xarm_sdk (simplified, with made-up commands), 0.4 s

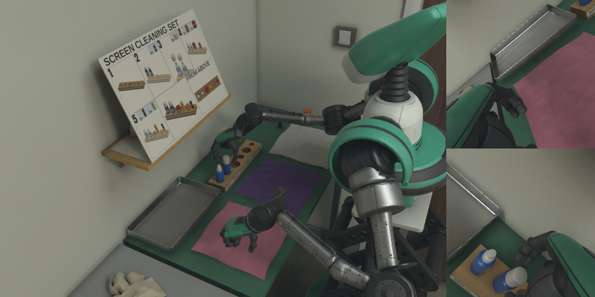R 568 -14 94, -2 4 -100, 99 13 -1, 45, tips 15 17 124, 24 77 126, 6 76 125, -10 40 66, -21 39 59. L 327 329 86, -1 -1 -100, -100 0 1, 47, tips 15 -16 124, 24 -77 125, 7 -78 125, -10 -40 66, -22 -39 60. Base. Camera -90 1070 1029, 43 -70 -57, -87 -49 -5
right.set_servo_cartesian([567.9, -13.7, 94.0, -179.3, -2.3, 97.3])
right.set_gripper_position(396)
right.move_thumb(15.3, 16.6, 124.1)
right.move_index(24.0, 76.6, 125.5)
right.move_middle(6.3, 76.0, 124.8)
right.move_ring(-9.7, 40.0, 65.8)
right.move_little(-21.5, 39.3, 59.3)
left.set_servo_cartesian([327.0, 328.9, 86.3, 179.5, -0.5, -89.8])
left.set_gripper_position(414)
left.move_thumb(15.1, -15.7, 124.4)
left.move_index(23.8, -77.1, 125.4)
left.move_middle(6.9, -77.8, 125.2)
left.move_ring(-10.2, -40.3, 65.7)
left.move_little(-21.6, -39.1, 59.7)
base.move(0.0, 0.0, 0.0)

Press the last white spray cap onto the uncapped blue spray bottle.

right.set_servo_cartesian([568.0, -18.2, 108.2, -179.3, -2.3, 97.3])
right.set_gripper_position(400)
right.move_thumb(14.9, 16.2, 124.0)
right.move_index(23.9, 76.7, 125.5)
right.move_middle(6.3, 76.1, 124.8)
right.move_ring(-9.8, 40.3, 65.9)
right.move_little(-21.1, 39.6, 58.5)
left.move_thumb(15.2, -15.8, 124.4)
left.move_index(23.8, -77.8, 125.3)
left.move_middle(6.9, -77.9, 125.2)
left.move_ring(-10.2, -40.1, 65.3)
left.move_little(-21.7, -39.4, 59.2)
base.move(0.1, 0.0, 0.0)
